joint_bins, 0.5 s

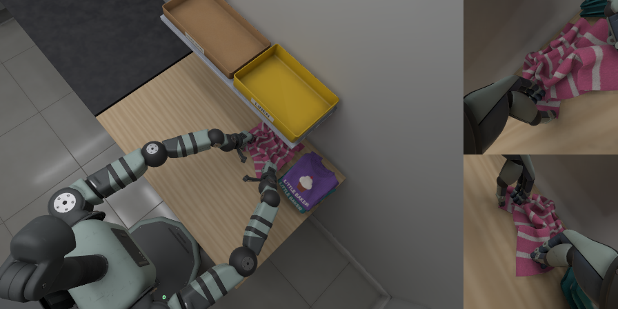R joints 79 16 103 46 48 11 -88, 693 -80 833, 1 15 -99, 94 34 6, 0, tips 12 40 104, 19 40 105, 5 40 104, -10 38 102. L joints 84 3 93 33 48 22 -60, 717 60 834, 6 -13 -99, -99 -12 -5, 33, tips 13 -16 105, 17 -62 105, 3 -62 105, -10 -62 102. Torso joints 677. Base. Camera 331 -172 1963, 26 20 -95, 74 -67 6

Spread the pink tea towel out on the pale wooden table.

118 163 132 194 134 148 151 0 128 128 128 128 128 128 128 128 128 128 128 128 128 128 128 128 128 128 128 106 128 128 128 128 128 128 128 128 128 128 128 128 128 128 128 128
